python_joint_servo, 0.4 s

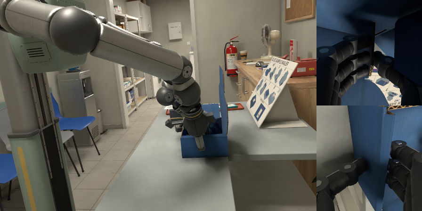R joints 74 40 -102 85 -42 6 41, 580 -123 50, 12 48 -87, -7 88 48, 9, tips 0 -10 140, 23 17 146, 0 16 147, -23 15 146. L joints 62 11 -96 78 -73 -75 91, 615 85 48, 69 33 -64, -43 90 0, 0, tips 0 10 143, 23 -4 145, 0 -4 145, -23 -4 145. Torso joints 829. Base. Camera 604 -986 393, -18 96 -22, 98 16 -10
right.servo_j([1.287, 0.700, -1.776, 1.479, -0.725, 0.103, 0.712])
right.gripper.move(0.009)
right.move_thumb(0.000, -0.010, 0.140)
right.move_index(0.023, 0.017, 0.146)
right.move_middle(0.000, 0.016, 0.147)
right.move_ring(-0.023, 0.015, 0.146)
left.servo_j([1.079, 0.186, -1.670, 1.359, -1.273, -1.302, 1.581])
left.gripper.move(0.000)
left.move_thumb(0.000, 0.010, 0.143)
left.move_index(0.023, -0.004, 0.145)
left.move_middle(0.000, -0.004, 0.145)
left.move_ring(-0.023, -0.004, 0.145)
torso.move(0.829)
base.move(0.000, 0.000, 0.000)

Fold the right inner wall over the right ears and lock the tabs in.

right.servo_j([1.335, 0.623, -1.797, 1.490, -0.840, -0.026, 0.807])
right.gripper.move(0.000)
right.move_thumb(0.000, 0.003, 0.136)
right.move_index(0.023, 0.003, 0.140)
right.move_middle(0.000, -0.002, 0.139)
right.move_ring(-0.023, -0.004, 0.137)
left.servo_j([1.079, 0.183, -1.699, 1.341, -1.234, -1.279, 1.562])
left.move_thumb(0.000, -0.016, 0.127)
left.move_index(0.023, 0.008, 0.139)
left.move_middle(0.000, 0.008, 0.138)
left.move_ring(-0.023, 0.009, 0.138)
torso.move(0.828)
